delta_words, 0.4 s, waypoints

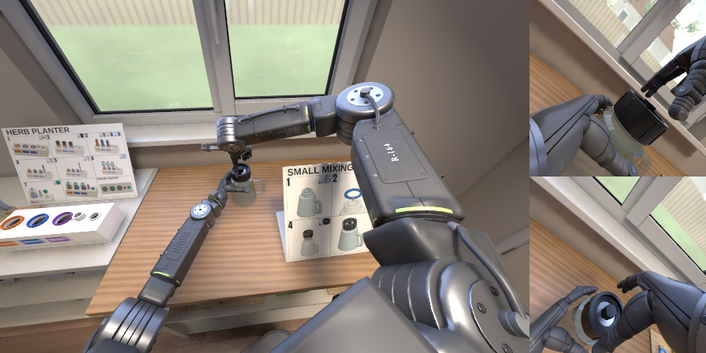R -91 401 494, 0 100 0, 6 0 100, 81, tips 13 -11 103, 20 89 104, 5 90 105, -9 34 56, -18 32 50. L -88 480 497, 88 7 47, 47 0 -88, 81, tips 13 25 95, 18 -103 96, 3 -103 97, -11 -103 94, -24 -99 77. Base. Head -29 43. Camera 1375, 0 68 73, 100 0 0

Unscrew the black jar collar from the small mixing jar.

R down 13 cw 18t500500500m500500500r500500500l500500500 L left 1 near 1t500491505i500520509m500519508r500520508l501515512 B500500500 E501500
